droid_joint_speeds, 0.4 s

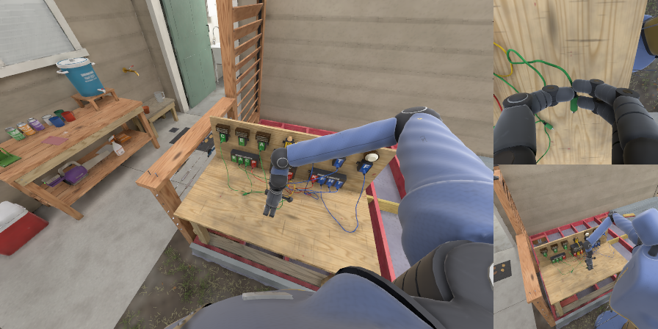R joints 81 49 -113 122 -66 -21 17, 544 -250 106, 0 1 -100, -80 61 1, 0, tips 0 -14 158, 15 4 159, -15 13 160. Torso joints 923. Camera 135 -25 920, 68 -15 -72, -21 -98 0

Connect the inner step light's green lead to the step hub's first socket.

[0.00, -0.16, 0.10, -0.06, -0.11, 0.06, 0.65, 1.00, 0.000, 0.003, -0.001, 0.000, 0.000, 0.000, 0.000, 0.000, 0.000, 0.000]
